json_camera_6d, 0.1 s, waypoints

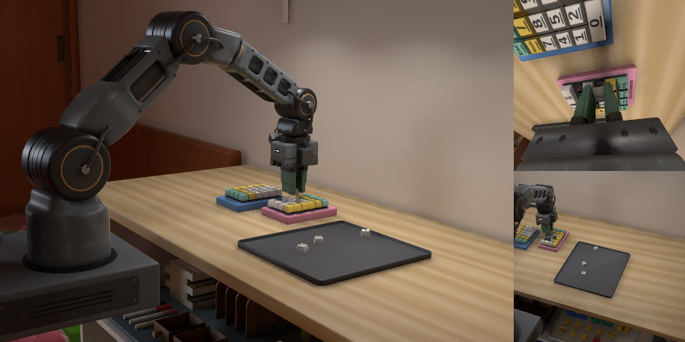R 82 35 1525, -1 98 20, 82 -11 57, 16. Base. Camera 407, 2 -98 -21
{"arm": {"position": [0.082, 0.035, 1.525], "rotation": [-0.577, -0.173, 0.798, 0.817, -0.108, 0.567], "gripper": 0.016}, "base": [0.000, 0.000, 0.000]}

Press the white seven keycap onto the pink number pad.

{"arm": {"position": [0.083, 0.035, 1.523], "rotation": [-0.566, -0.177, 0.805, 0.824, -0.108, 0.556], "gripper": 0.014}, "base": [0.000, 0.000, 0.001]}
